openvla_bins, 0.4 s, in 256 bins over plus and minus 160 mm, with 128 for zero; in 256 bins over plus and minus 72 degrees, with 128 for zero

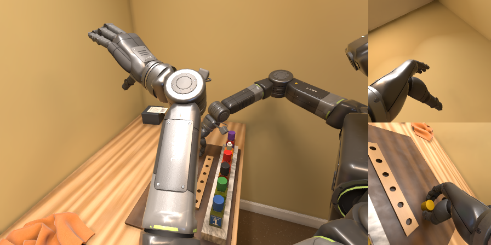R 50 146 827, 3 87 50, -97 14 -18, 32, tips 15 24 124, 24 71 125, 6 70 125, -10 40 66, -21 39 59. L -159 -143 435, -73 2 68, 29 92 28, 96, tips 15 12 123, 21 -106 124, 4 -106 125, -13 -107 122, -28 -104 102. Camera 574, -2 -87 -49

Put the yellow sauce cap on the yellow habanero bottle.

128 128 128 128 128 128 86 128 124 129 129 129 129 128 130 129 128 128 128 128 128 129 128 128 128 128 128 128 255 128 128 128 128 128 128 128 128 128 128 128 128 128 128 128
